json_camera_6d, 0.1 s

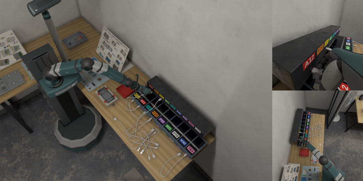R 115 1 1928, 42 8 91, 75 54 -39, 5, tips 18 33 106, 19 60 108, 7 45 63. Base. Camera 1703, -3 -57 -82
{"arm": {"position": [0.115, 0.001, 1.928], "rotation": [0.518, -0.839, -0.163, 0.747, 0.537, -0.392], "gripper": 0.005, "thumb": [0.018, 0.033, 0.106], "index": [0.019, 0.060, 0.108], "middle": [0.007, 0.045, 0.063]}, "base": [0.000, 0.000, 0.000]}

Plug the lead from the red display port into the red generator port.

{"arm": {"position": [0.116, 0.001, 1.929], "rotation": [0.518, -0.840, -0.164, 0.747, 0.537, -0.391], "gripper": 0.000, "thumb": [0.019, 0.041, 0.103], "index": [0.020, 0.051, 0.103], "middle": [0.007, 0.045, 0.063]}, "base": [0.000, 0.000, 0.000]}
